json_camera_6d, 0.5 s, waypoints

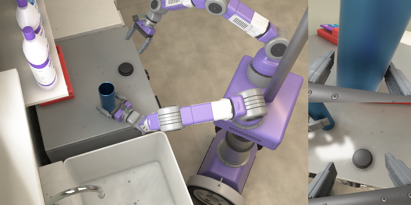R -96 -281 1900, -54 72 44, -62 -69 38, 94. L -227 -8 1854, -79 -48 38, 61 -68 41, 94. Camera 2525, 2 -50 -87
{"right": {"position": [-0.096, -0.281, 1.900], "rotation": [-0.574, 0.064, -0.816, -0.616, -0.691, 0.379], "gripper": 0.094}, "left": {"position": [-0.227, -0.008, 1.854], "rotation": [-0.063, -0.553, -0.831, 0.610, -0.680, 0.406], "gripper": 0.094}}

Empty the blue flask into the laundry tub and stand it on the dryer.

{"right": {"position": [-0.096, -0.282, 1.900], "rotation": [-0.575, 0.064, -0.816, -0.616, -0.690, 0.380], "gripper": 0.094}, "left": {"position": [-0.168, 0.023, 1.819], "rotation": [-0.075, -0.542, -0.837, 0.605, -0.692, 0.395], "gripper": 0.094}}
